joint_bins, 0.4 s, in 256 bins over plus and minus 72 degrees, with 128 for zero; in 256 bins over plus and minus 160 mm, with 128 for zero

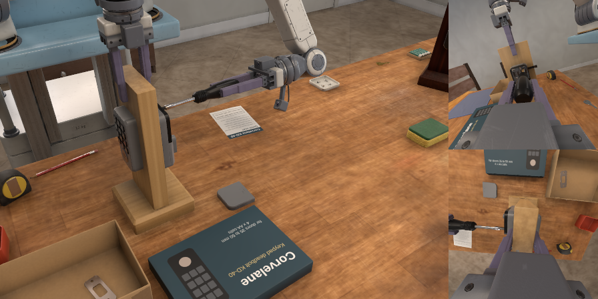R joints -24 30 87 0 62 24, 708 10 285, 0 0 -100, 1 -100 0, 35. L joints 32 66 85 61 105 -166, 690 202 226, 0 -100 0, -98 0 -19, 33. Torso joints 726. Camera 1365 -194 649, -69 41 -60, 52 86 -1

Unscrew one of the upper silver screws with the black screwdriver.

128 128 128 128 128 128 80 127 127 130 129 127 131 73 128
